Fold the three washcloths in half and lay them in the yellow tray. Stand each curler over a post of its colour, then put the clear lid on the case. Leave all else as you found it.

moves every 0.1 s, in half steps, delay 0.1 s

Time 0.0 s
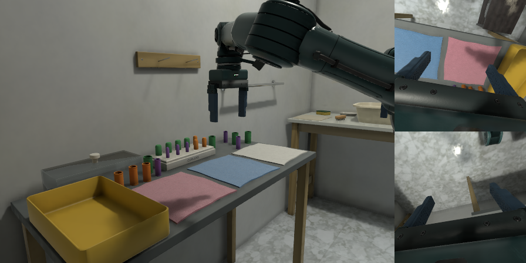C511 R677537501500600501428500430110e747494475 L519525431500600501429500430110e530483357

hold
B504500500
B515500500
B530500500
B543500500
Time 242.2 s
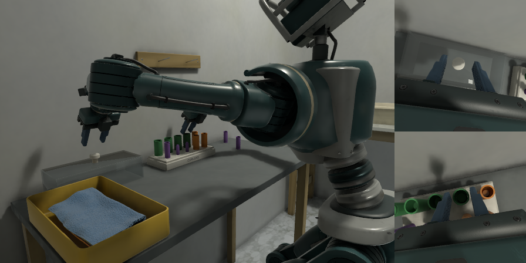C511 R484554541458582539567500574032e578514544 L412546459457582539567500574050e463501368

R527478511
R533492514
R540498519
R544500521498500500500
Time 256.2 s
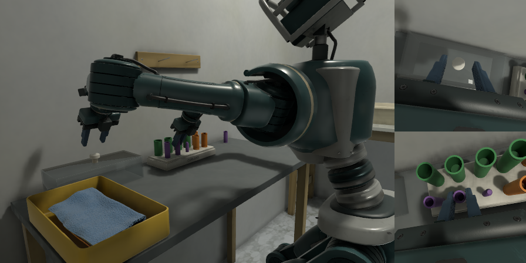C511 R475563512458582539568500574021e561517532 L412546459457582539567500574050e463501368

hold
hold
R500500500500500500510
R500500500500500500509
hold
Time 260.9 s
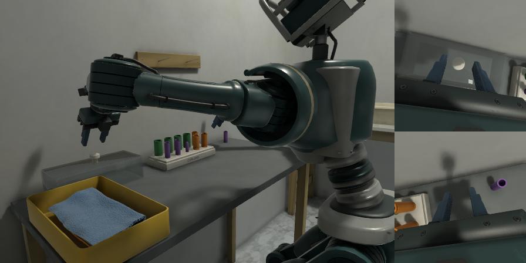C511 R520557580458582538567500574034e617516553 L412546459457582539567500574050e463501368

R525512543
R524512539
R522512537
R520510533
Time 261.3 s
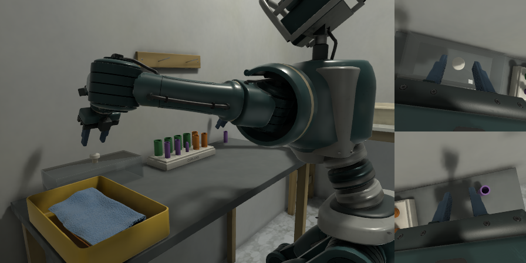C511 R526560590458582538567500574034e622518553 L412546459457582539567500574050e463501368

R519510528
R517508526
R516506522
R514506518
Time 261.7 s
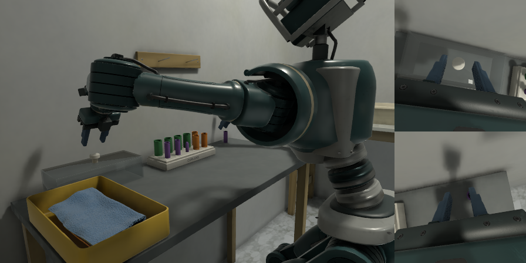C511 R530562596458582539567500574034e624518552 L412546459457582539567500574050e463501368

R511506513
R509504511
R507502509
hold
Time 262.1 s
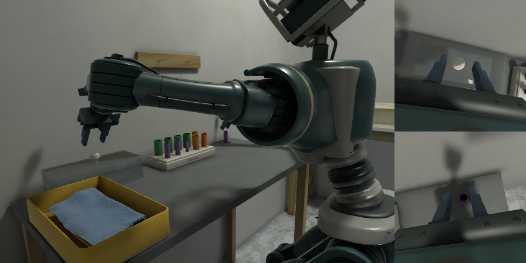C511 R532563599458582539567500574034e625519552 L412546459457582539567500574050e463501368

R502500502
hold
hold
R500502500
R500506498
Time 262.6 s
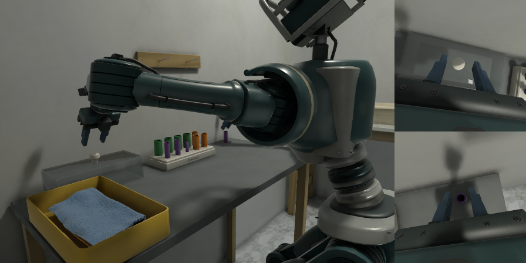C511 R532563600458582539567500574034e626519552 L412546459457582539567500574050e463501368

R498510498
R498514500
R500520500
R500522498
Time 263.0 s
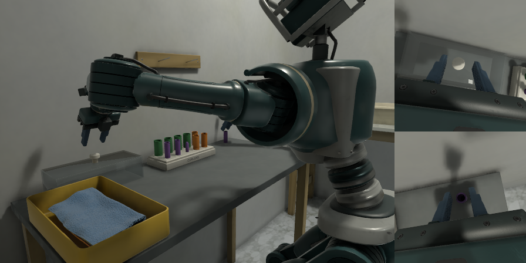C511 R532565600458582539567500574034e625519552 L412546459457582539567500574050e463501368

R500524498e500502500
R500524500e500498500
R498518500e498504500
R498512500e498506500
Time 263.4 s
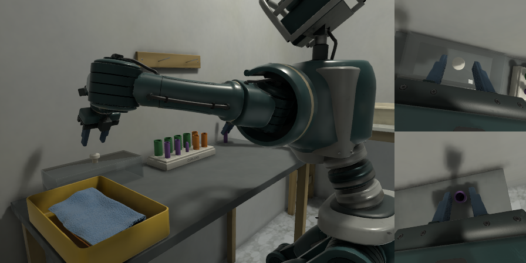C511 R532571600458582539567500574034e625520552 L412546459457582539567500574050e463501368

R500508500
hold
hold
R500500500500500500495
hold
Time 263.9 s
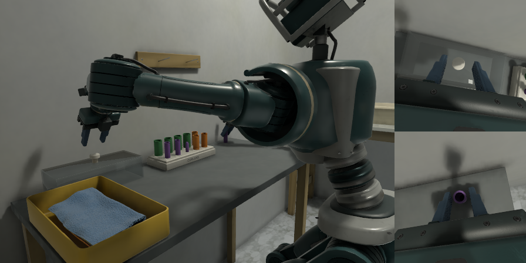C511 R532572599458582539567500574034e625521552 L412546459457582539567500574050e463501368

hold
R500500500500500500495
hold
R500500500500500500495
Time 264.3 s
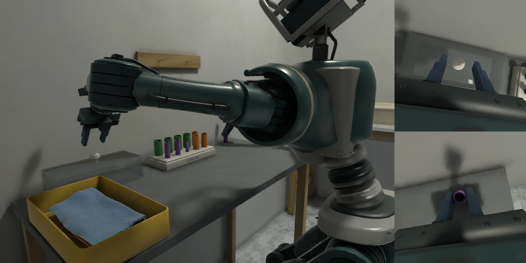C511 R532572599458582539568500574024e625521552 L412546459457582539567500574050e463501368

hold
R500500500500500500495
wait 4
R500496500
R500490500500500500505
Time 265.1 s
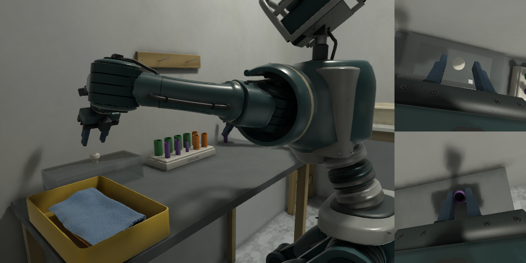C511 R532572599458582539568500574021e625521552 L412546459457582539567500574050e463501368

R500484500
R500482500
R498482498
R496480496
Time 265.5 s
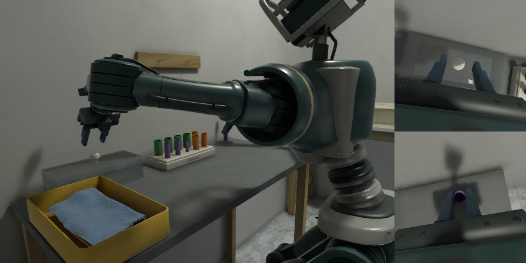C511 R532568599458582539567500574021e625520552 L412546459457582539567500574050e463501368

R493478487
R490478479
R487476474
R481474472
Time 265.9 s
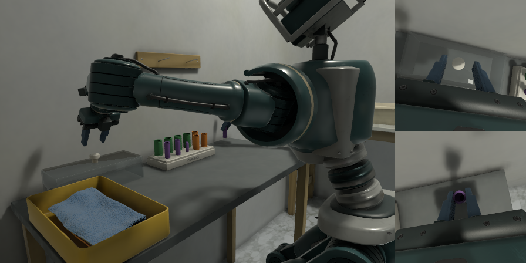C511 R530563595458582539567500574021e625518552 L412546459457582539567500574050e463501368

R479472469
R482470468
R480466467
R480468467
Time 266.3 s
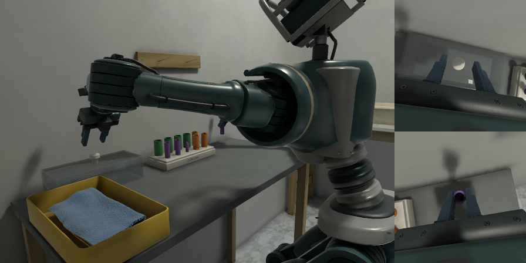C511 R526557588458582539567500574021e622516553 L412546459457582539567500574050e463501368

R478472467
R480472467
R480474465
R478478463
